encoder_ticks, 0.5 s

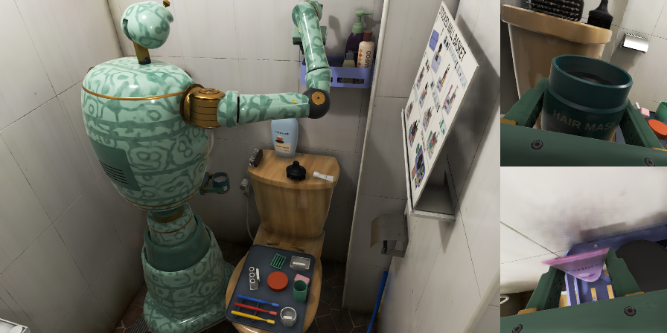R joints 85 54 -36 100 115 -120 -121, 563 -328 785, 61 20 -77, 30 -95 -1, 47. L joints -7 -2 -17 60 138 -65 52, 287 -42 238, 46 -89 0, -89 -46 -1, 76. Torso joints 325. Base. Camera -608 -885 1228, 64 49 -60, 56 -83 -7
3015,2665,1641,3189,3356,685,668,47,1966,2020,1851,2735,3613,1304,2644,76,325,0,0,2048

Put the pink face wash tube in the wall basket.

3016,2665,1640,3190,3357,685,670,62,1966,2021,1851,2736,3614,1304,2644,66,325,0,0,2048
